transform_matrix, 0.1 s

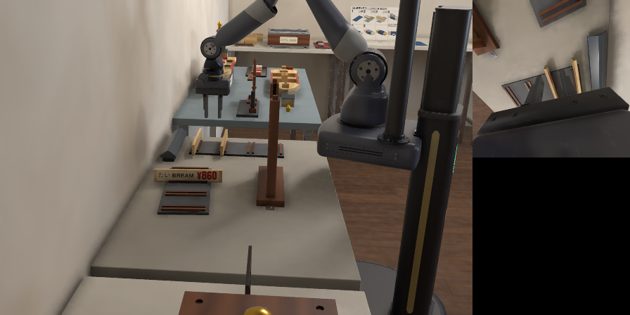R 542 105 167, -1 0 -100, 93 36 -1, 34. Base. Camera -253 1674 635, 39 -86 -33, -91 -42 2
matrix: -0.356 0.934 -0.007 0.542 0.934 0.356 0.003 0.105 0.005 -0.006 -1.000 0.167; gripper: 0.034
base: 0.000 0.000 0.000

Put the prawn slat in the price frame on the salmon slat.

matrix: -0.356 0.934 -0.001 0.583 0.934 0.356 0.000 0.076 0.000 -0.001 -1.000 0.143
